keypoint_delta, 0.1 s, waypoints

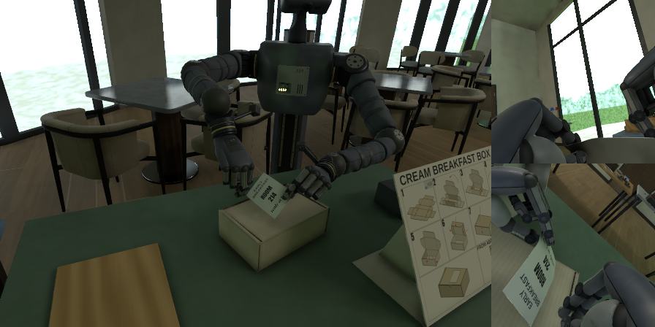R -1 384 634, 0 100 0, 50 0 -87, 0, tips 15 41 124, 24 50 125, 6 50 125, -10 41 60, -22 40 55. L 114 383 607, -69 48 -54, 2 76 65, 0, tips 18 -43 123, 21 -52 126, 6 -45 62, -10 -43 56, -22 -42 51. Base. Camera 1311, 1 44 90, 100 -3 0

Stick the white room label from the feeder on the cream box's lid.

R500500500t500503499i499498499m499499499r500501499l500500500 L500503500500501500500501500t506486494i499519491m500500501r500500500l500500500 B500500500
